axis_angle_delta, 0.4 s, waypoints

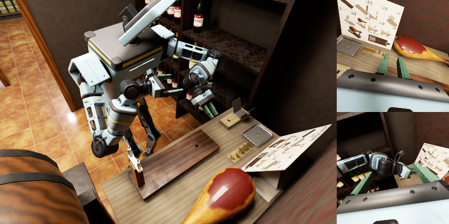R 380 -18 441, 38 91 -16, 92 -39 -3, 110. L 553 96 272, 83 -10 -54, -10 -99 2, 24. Base. Camera 827 -551 942, -48 53 -70, 74 68 1

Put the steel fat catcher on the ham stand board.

right position: 0.0 0.0 0.0
left position: 3.5 6.5 -5.8; rotation: 0.13 0.84 -0.52 5.3
base: 0.0 0.0 0.0
